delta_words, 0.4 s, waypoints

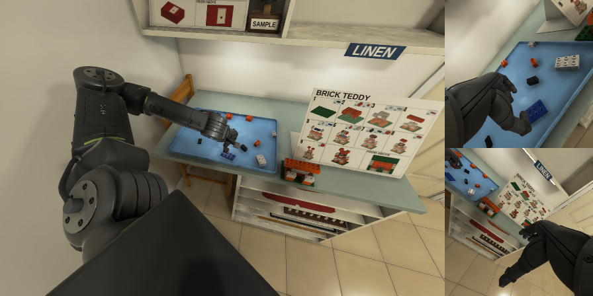R 380 244 -23, 0 100 0, 34 0 94, 81, tips 13 -10 103, 18 89 104, 3 90 105, -11 90 102, -24 88 86. L 35 471 421, 1 100 0, -50 0 -87, 26, tips 13 -12 90, 13 -67 91, 5 -36 62, -8 -33 56, -18 -33 50. Base. Head 43 49. Camera 540, 0 75 66, 100 0 0

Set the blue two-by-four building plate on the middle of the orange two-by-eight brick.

R right 1t500500500 L left 8 down 65 away 5 tipleft 1 open 1t499501500i500500500m500500500r500499500l500499500 B500500500 E499500
